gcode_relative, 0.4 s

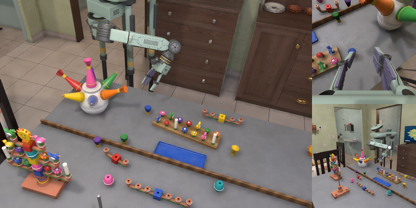R 351 516 153, 60 -17 -78, -25 -97 2, 53. Base. Camera 1292 1283 1085, -60 -45 -66, -63 78 3

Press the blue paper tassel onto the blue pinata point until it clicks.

G91 G1 X17.9 Y43.5 Z-54.9 A0.4 B-3.3 C-0.8 S52.5
